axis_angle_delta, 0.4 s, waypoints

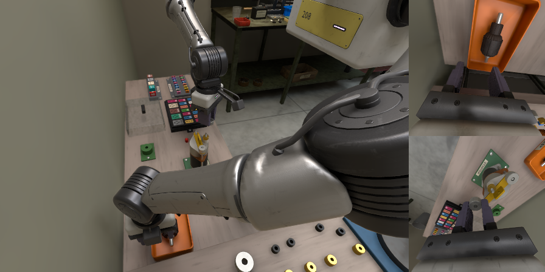R 395 9 211, 0 0 -100, 71 70 0, 21. L 589 264 101, 0 0 -100, -100 4 0, 50. Base. Camera 542 468 591, -21 -69 -69, -96 27 3

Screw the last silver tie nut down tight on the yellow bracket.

right position: 4.4 -0.8 -2.2; rotation: 0.01 0.00 1.00 17.7; gripper: 0.0
left position: 0.0 0.0 0.0; rotation: -0.65 -0.75 -0.13 0.5
base: 0.0 0.0 0.0
